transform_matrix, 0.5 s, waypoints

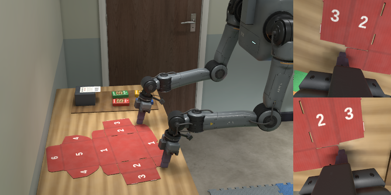R 549 -167 15, 22 3 -97, 14 -99 0, 0. L 490 221 15, 22 4 -97, 15 -99 -1, 0. Base. Camera 752 1520 948, -13 -90 -42, -99 14 1
right matrix: 0.964 0.144 0.225 0.549 0.141 -0.990 0.029 -0.167 0.226 0.004 -0.974 0.015; gripper: 0.000
left matrix: 0.963 0.154 0.220 0.490 0.149 -0.988 0.043 0.221 0.224 -0.009 -0.975 0.015; gripper: 0.000
base: 0.000 0.000 0.000

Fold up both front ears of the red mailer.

right matrix: 0.970 0.085 0.228 0.499 0.083 -0.996 0.021 -0.174 0.229 -0.001 -0.973 0.018
left matrix: 0.971 0.090 0.222 0.465 0.088 -0.996 0.020 0.206 0.222 0.000 -0.975 0.019
